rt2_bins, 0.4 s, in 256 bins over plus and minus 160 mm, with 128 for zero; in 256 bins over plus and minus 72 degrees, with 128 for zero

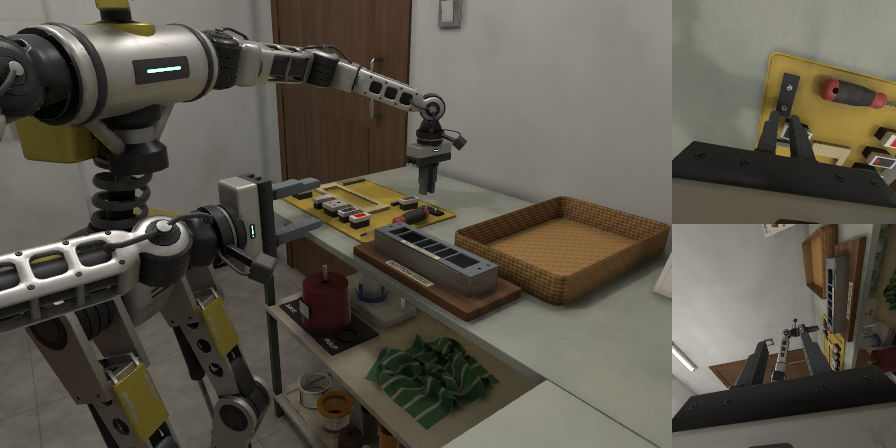R 357 -43 1030, 45 89 0, 0 0 -100, 46. L 403 590 862, 0 0 -100, -58 -81 0, 16. Base. Camera 611 -598 1246, -34 86 -37, 93 36 -2

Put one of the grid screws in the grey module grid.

0 128 128 128 128 128 128 148 128 127 112 128 128 128 218 128 128 128
